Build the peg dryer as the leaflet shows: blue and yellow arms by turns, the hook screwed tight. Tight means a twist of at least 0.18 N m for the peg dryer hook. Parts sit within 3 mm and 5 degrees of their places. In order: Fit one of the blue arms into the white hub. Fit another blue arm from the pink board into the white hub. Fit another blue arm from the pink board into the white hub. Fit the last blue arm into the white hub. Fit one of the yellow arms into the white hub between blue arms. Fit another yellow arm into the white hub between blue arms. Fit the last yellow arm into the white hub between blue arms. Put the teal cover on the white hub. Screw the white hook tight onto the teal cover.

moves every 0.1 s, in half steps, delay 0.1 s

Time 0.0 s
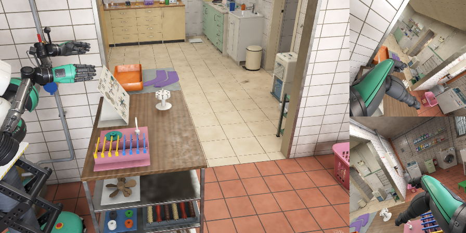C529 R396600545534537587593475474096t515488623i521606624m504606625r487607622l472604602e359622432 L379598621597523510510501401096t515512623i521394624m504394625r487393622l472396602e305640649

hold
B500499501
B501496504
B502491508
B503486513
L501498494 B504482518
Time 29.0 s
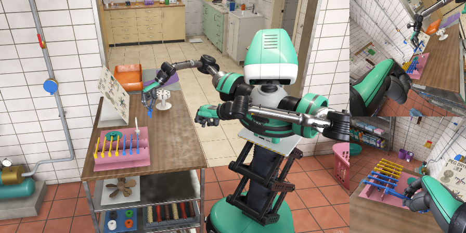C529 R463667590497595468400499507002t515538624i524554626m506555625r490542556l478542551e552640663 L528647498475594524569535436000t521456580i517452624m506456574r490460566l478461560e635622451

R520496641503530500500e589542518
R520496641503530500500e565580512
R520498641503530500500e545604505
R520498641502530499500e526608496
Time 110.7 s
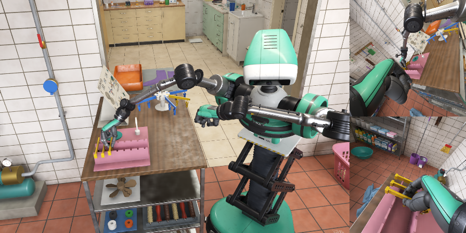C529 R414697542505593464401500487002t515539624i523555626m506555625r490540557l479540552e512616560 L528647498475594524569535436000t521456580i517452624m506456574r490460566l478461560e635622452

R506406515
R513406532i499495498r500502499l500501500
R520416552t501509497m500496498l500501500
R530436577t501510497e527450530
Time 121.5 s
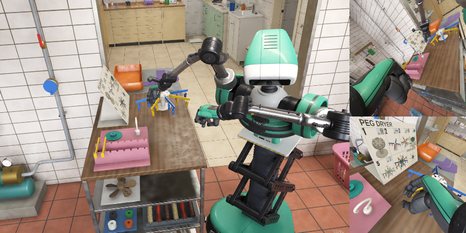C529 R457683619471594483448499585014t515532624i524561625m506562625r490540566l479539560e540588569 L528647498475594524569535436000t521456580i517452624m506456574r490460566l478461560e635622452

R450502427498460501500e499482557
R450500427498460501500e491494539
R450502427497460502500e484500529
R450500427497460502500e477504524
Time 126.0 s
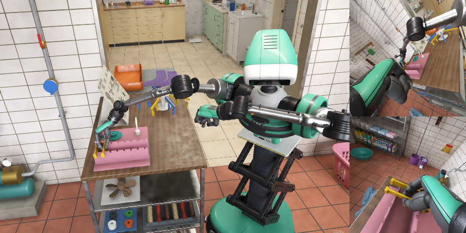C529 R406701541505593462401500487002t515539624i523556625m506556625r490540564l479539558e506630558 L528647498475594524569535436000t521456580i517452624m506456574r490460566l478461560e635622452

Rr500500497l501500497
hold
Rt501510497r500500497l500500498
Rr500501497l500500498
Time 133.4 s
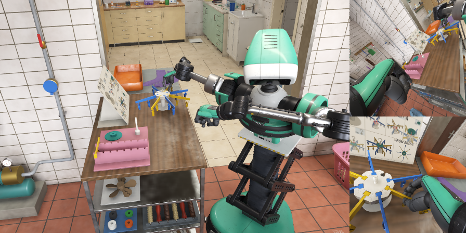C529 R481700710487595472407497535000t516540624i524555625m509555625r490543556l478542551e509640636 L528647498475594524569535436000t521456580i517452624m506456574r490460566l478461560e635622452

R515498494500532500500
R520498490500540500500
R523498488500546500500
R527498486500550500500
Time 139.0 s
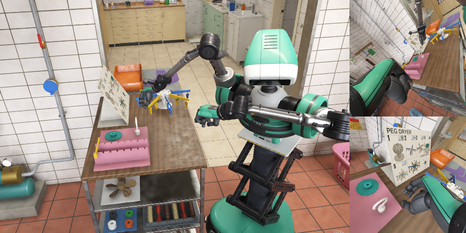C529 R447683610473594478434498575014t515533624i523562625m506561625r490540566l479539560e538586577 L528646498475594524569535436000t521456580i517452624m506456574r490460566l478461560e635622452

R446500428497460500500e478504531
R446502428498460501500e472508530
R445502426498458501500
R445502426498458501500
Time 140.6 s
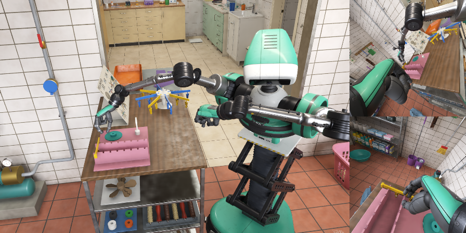C529 R404687549505593463401500487014t515533624i523562625m506561625r490540566l479539560e506622564 L528647498475594524569535436000t521456580i517452624m506456574r490460566l478461560e635622452

R462530444
R472522458
R484520474
R491508487
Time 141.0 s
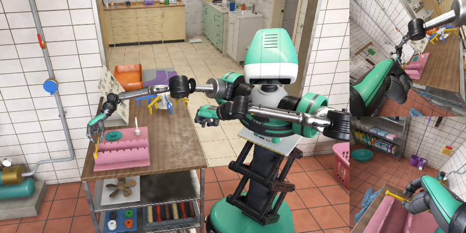C529 R398691540506592462401501486014t515533624i523562625m506561625r490540566l479539560e502634564 L528647498475594524569535436000t521456580i517452624m506456574r490460566l478461560e636621452

hold
hold
hold
hold
R498522501
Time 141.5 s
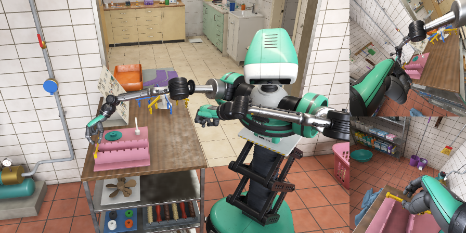C529 R398692540505592462401500487014t515533624i523562625m506561625r490540566l479539560e502634564 L528647498475594524569535436000t521456580i517452624m506456574r490460566l478461560e636621452

R498544501
R497552502e497534495
R498540501
R500524500
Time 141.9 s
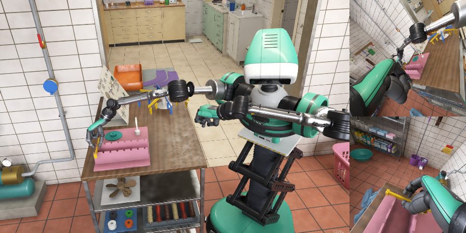C529 R397699540505592462401500487014t515533624i523562625m506561625r490540566l479539560e501640563 L528647498475594524569535436000t521456580i517452624m506456574r490460566l478461560e635622452

hold
hold
Rt500501500i500498500m501498500
Rt500504500i500495500m501496500
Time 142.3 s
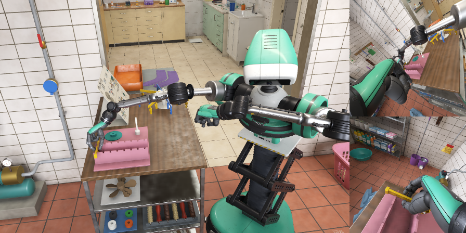C529 R397701540505592462401500487014t515533624i523562625m506561625r490540566l479539560e501641563 L528646498475594524569535436000t521456580i517452624m506456574r490460566l478461560e635622452

hold
Ri500495500m500496500
Rt500503500i500495500m500496500
Rt500503500i500495500m500496500
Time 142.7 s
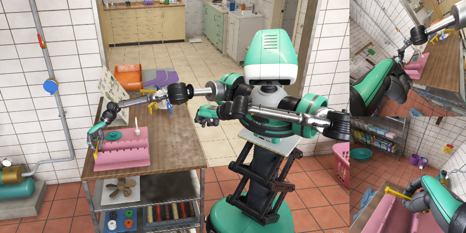C529 R397701540505592462401500487005t515536624i523556626m507557625r490540566l479539560e501641563 L528647498475594524569535436000t521456580i517452624m506456574r490460566l478461560e635622452

Rt500503500i500500499m499500500
Rt500502499i500497499m499499499
Rt500506497i499496498m499497498r500500498l500500498
Rt501510496i499493497m500494497r500500497
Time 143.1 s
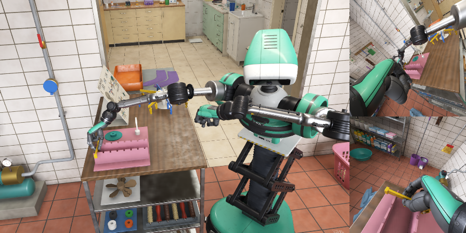C529 R397701540505592462401500487004t515537624i524556626m506556625r490540566l479539560e501641563 L528647498475594524569535436000t521456580i517452624m506456574r490460566l478461560e635622452

Ri498493498m500495498l501500497
Rr500500497
Rr500500497l501501497
hold
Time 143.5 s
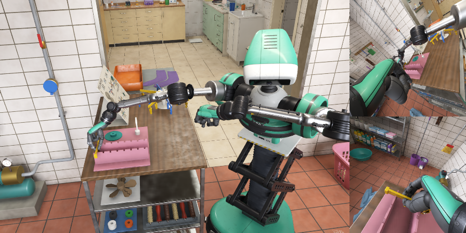C529 R397701540505592462401500487002t515538623i524555626m506555625r490540562l479539557e501641563 L528647498475594524569535436000t521456580i517452624m506456574r490460566l478461560e635622452

Rr500500497l500500498
Rr500501497l500500498
R501494502
R501488502r500501497l500501498
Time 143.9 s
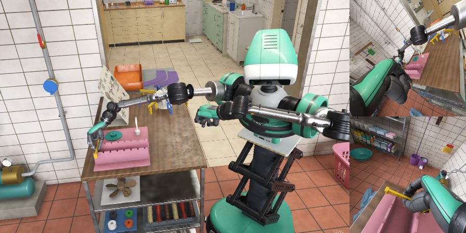C529 R397701540505592462401500487002t515538623i523555626m506555625r490541559l479540554e501641563 L528647498475594524569535436000t521456580i517452624m506456574r490460566l478461560e635622452

R503470500
R502448499
R502426503r499501499l500501498
R506410508
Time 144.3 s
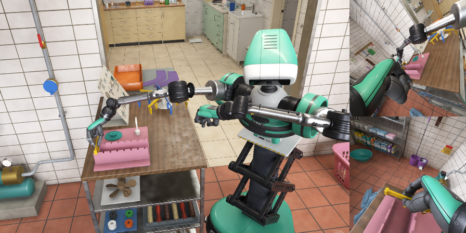C529 R397692540505592462401500487002t515538624i523554626m506555625r490541557l478541552e502636563 L528647498475594524569535436000t521456580i517452624m506456574r490460566l478461560e635622452

R512406523e516444501
R521412539r500502499e522436504
R533426563500502500500e528430502
R542444583e529430506
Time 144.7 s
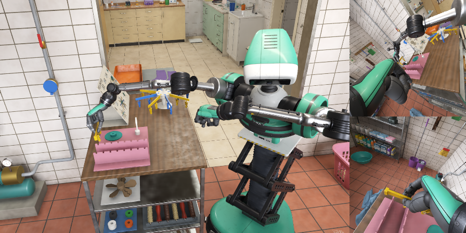C529 R401675547505592462401500487002t515538624i523554626m506555625r490543556l478542551e506624563 L528647498475594524569535436000t521456580i517452624m506456574r490460566l478461560e635622452

R549460600500504500500e534430510
R556472612500508500500e535434514
R563484622502512499500e535442514
R565492625502514499500e531448519
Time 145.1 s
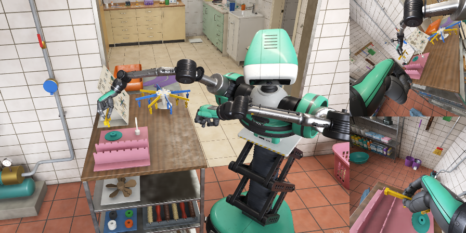C529 R412669569502592462400499493002t515538624i523554626m506555625r490543556l478542550e513610565 L528647498475594524569535436000t521456580i517452624m506456574r490460566l478461560e635622452

R566496627502516499500e527454525
R568500629502516499500e523460528
R568498629502516499500e519466533
R566498630503516500500e515468538
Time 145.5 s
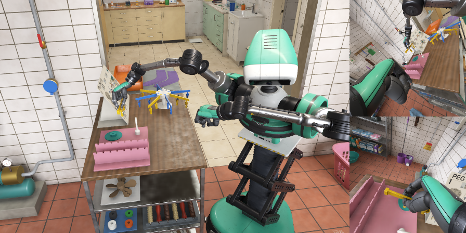C529 R425668594498592462400499504002t515538624i523554626m506555625r490543556l478542550e518601571 L528646498475594524569535436000t521456580i517452624m506456574r490460566l478461560e635622452

R567502631502518499500e507480534
R568500629502518499500e496494525
R566500627502516499500e489504525
R566498627503516500500e480512527
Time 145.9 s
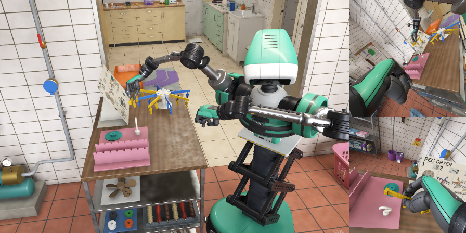C529 R438668620493593463401499516002t515538624i523554626m506555625r490543556l478542550e518599577 L528647498475594524569535436000t521456580i517452624m506456574r490460566l478461560e635622452

R566498627502516499500
R566498627502516499500e473518544
R566498627500516500500e475518555
R566498627501518502500e474522560
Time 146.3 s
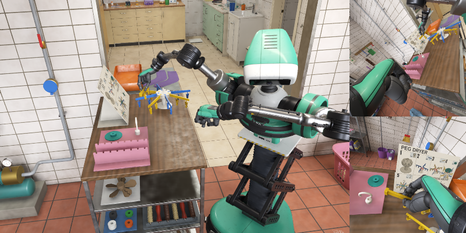C529 R452668646489593465404499527002t515538624i523554626m506555625r490543556l478542550e513602586 L528647498475594524569535436000t521456580i517452624m506456574r490460566l478461560e635622452

R565498625501516502500e475526567
R565498625502516499500e479528574
R565500625502516499500e478538580
R567502624502518499500e479548584
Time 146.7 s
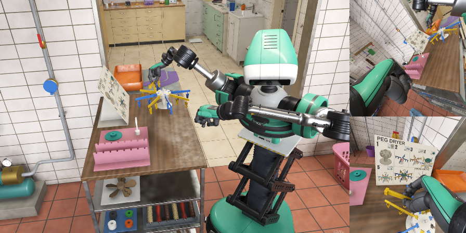C529 R464668672484593467408498538002t515538624i523554626m506555625r490543556l478542550e509608601 L528647498475594524569535436000t521456580i517452624m506456574r490460566l478461560e635622452

R563506619502516499500e483554586
R559514613500512500500t500509497i499494497e491558590
R553526602501508502500e496564591
R549540593e500576586
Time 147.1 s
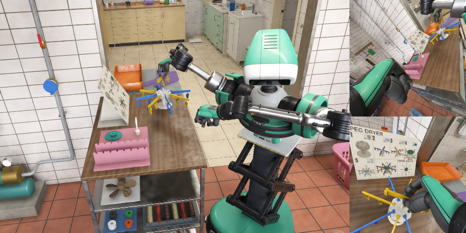C529 R476671695482593469411498546002t515538623i524554625m506555625r490543556l478542550e507620619 L528646498475594524569535436000t521456580i517452624m506456574r490460566l478461560e636622452

R543550580e509572577
R534556564e512568565
R525560549e512556548
R517562534
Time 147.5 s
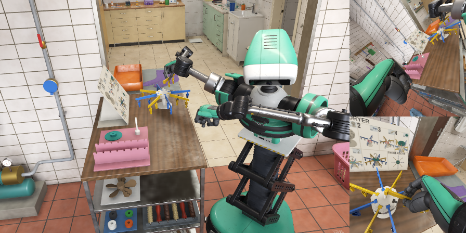C529 R484682709481593469412498547002t515538623i524554625m506555625r490543556l478542550e509634633 L528647498475594524569535436000t521456580i517452624m506456574r490460566l478461560e635622452

R511556522
R507546513
R505530507
R502516503
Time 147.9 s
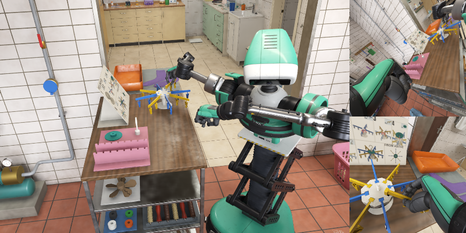C529 R485692712481593469412498547002t515538623i524554625m506555625r490543556l478542550e510638637 L528647498475594524569535436000t521456580i517452624m506456574r490460566l478461560e635622452

R501506502
R500502500
hold
hold
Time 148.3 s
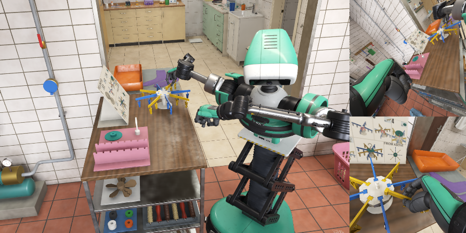C529 R485693713481593469412497547002t515538623i524554625m506555625r490543556l478542550e510638637 L528647498475594524569535436000t521456580i517452624m506456574r490460566l478461560e635622452

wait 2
R498502501502508499500
R497504502503514500500
R497504502
R500502500502504499500t502509498
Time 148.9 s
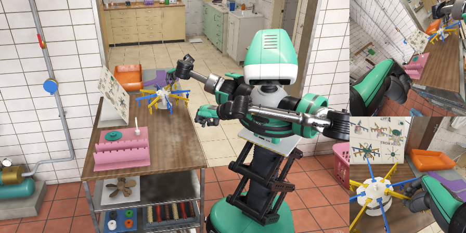C529 R485693713479594472415497552002t515538623i524554625m506555625r490543556l478542550e509637635 L528647498475594524569535436000t521456580i517452624m506456574r490460566l478461560e635622452

hold
hold
hold
R498500501498498497500
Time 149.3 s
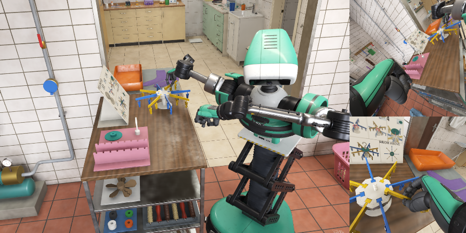C529 R485693713479594472415497553002t515538624i524554625m506555625r490543556l478542550e509637635 L528647498475594524569535436000t521456580i517452624m506456574r490460566l478461560e635622452

R500502503495496493500
R500506503
R501508502
R500508500
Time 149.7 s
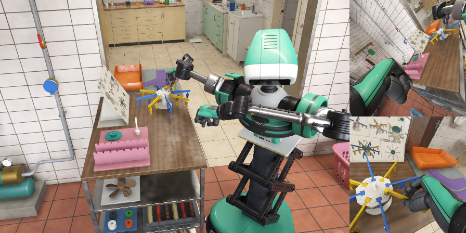C529 R485695713483594470414501551002t515538624i524554625m506555625r490543556l478542550e510638636 L528647498475594524569535436000t521456580i517452624m506456574r490460566l478461560e635622452

R500506500
R500504500
hold
hold
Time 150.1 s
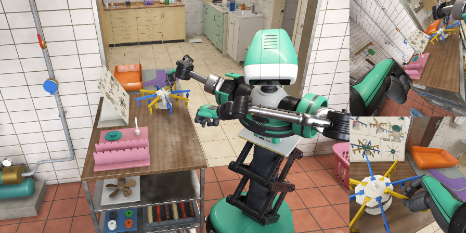C529 R485696713483594470414501551002t515538624i524554625m506555625r490543556l478542550e510638637 L528647498475594524569535436000t521456580i517452624m506456574r490460566l478461560e635622452

hold
R500506500505500497500t502516494i498491497m500492496r500499501l500500501
R499514498511500495500t503525488i497487494m499488493
R500518500
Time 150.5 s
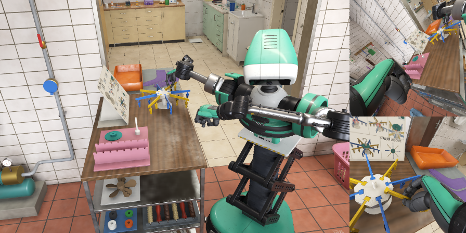C529 R485697713484595473414500551001t515539624i524554625m507555625r490543556l478542551e509638635 L528647498475594524569535436000t521456580i517452624m506456574r490460566l478461560e635622452

R500518500t503520492i497489496m499490495
R501512502t501506498i499496499m500497499
R501506502t500499500i500501500m501501500
Rt500498500i501501500m500502500
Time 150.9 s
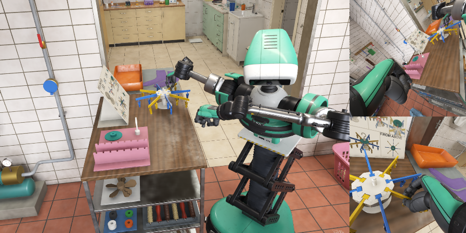C529 R485700713485595474414500551003t515537624i524554625m506556625r490542557l478542551e509638635 L528647498475594524569535436000t521456580i517452624m506456574r490460566l478461560e635622452

Rt500498500i500502500m500502500
Rt500498500i500502500m500502500
Rt500496500i500504500m500504500
Rt500497500i500505500r500500501l500499501
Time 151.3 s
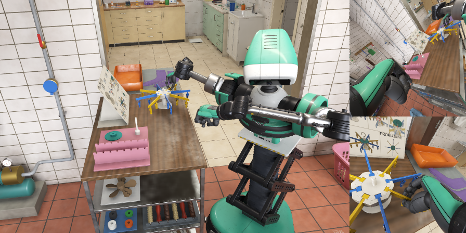C529 R485700713485595474414500551008t515535624i524557625m506558625r490542557l478542551e509638635 L528647498475594524569535436000t521456580i517452624m506456574r490460566l478461560e635622452

Rr500499502l501498503
Rr500498506l500500503
Rl500500504
Rl500499502
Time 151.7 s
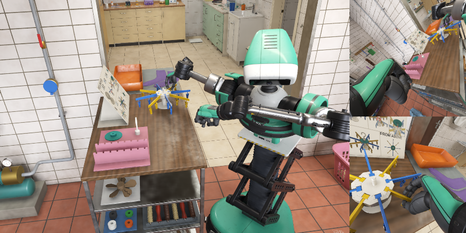C529 R485700713485595474414500551013t515533624i524561625m506561625r490540562l478541555e509638635 L528647498475594524569535436000t521456580i517452624m506456574r490460566l478461560e635622452

Rr500500502l501499502
Rr500500502l501500502
Rr500500502l501500502
Rr500500502
Rr500500502l500500501
Rl500500501
R500494500
R500484500
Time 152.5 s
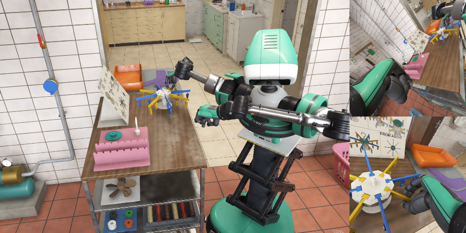C529 R485700713485595474414500551013t515533624i524561625m506561625r490540566l478540559e509638635 L528647498475594524569535436000t521456580i517452624m506456574r490460566l478461560e635622452

R500466500l500499501
R502446499
R497434490t500499500i500501500m500501500
R493432476500502500500
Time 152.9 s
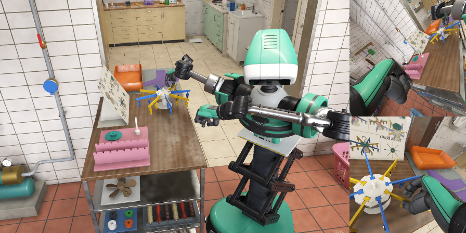C529 R485692713485595474414500551013t515533624i524561625m506561625r490540566l478539559e508636633 L528647498475594524569535436000t521456580i517452624m506456574r490460566l478461560e635622452

R483440453500506500500t500498500i500502500m500502500
R473454428500508500500
R466470404500510500500t500497500i500503500m500503500e473442397
R460486386500512500500
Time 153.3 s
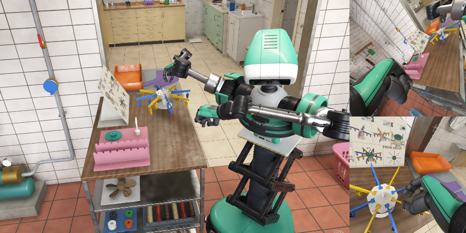C529 R481681702483596476416500555017t515531624i524563625m506563625r490540566l478539560e503626618 L528647498475594524569535436000t521456580i517452624m506456574r490460566l478461560e635622452

R457494375497512500500t500496500i500504500m500504500
R455496372497512500500
R455496372499512498500t500496500i500504500m500504500
R456496374500514500500e513490360
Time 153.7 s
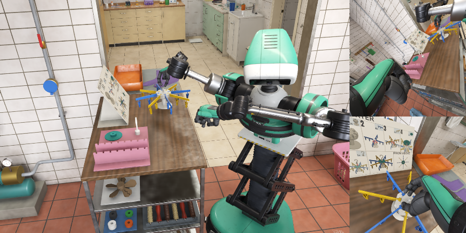C529 R472680677481595477422500562025t515527624i524567625m506567625r490540566l478539560e501621590 L528647498475594524569535436000t521456580i517452624m506456574r490460566l478461560e635622452

R456494374498514501500t500496500i500504500m500504500e525496364
R455494375498514501500e534508365
R454494373499512498500t500496500i500504500m500504500e541520372
R454496373499512498500e553522376
